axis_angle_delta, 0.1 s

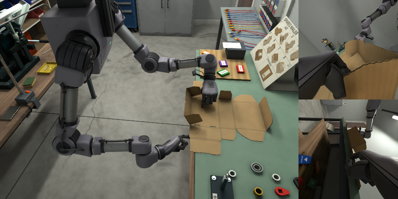R 452 -239 807, 87 -4 -50, 27 87 40, 0, tips 33 77 95, 26 110 121, 5 40 64, -11 37 59, -27 36 54. L 542 13 853, -8 -31 -95, 3 95 -32, 0, tips 21 -44 81, 20 -48 125, 5 -44 74, -11 -40 66, -27 -38 60. Base. Camera 367 -829 1660, -10 73 -67, 99 9 -5

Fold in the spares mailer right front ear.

right position: 0.0 0.0 1.0; rotation: 0.59 0.42 0.69 2.2; thumb: 0.0 0.0 0.0; index: 0.0 0.0 0.0; middle: 0.0 0.0 0.0; ring: 0.0 0.0 0.0; little: 0.0 0.0 0.1
left position: -0.2 -0.1 -1.0; rotation: 0.87 -0.02 0.49 0.4; thumb: 0.0 0.0 0.0; index: 0.1 -1.1 0.2; middle: 0.0 0.0 0.0; ring: 0.0 0.0 0.0; little: 0.0 0.0 0.0
base: 0.0 0.0 0.0
